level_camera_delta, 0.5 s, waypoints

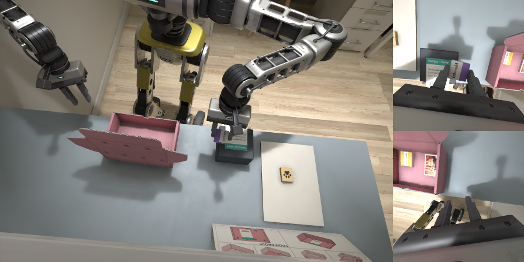R -338 631 374, 15 95 -26, -97 9 -24, 33. L 111 618 257, -4 97 -24, -98 1 20, 41. Base. Camera 1586, 5 92 39, 100 -5 0

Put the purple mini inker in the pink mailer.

R500500500 L298529535500494501498
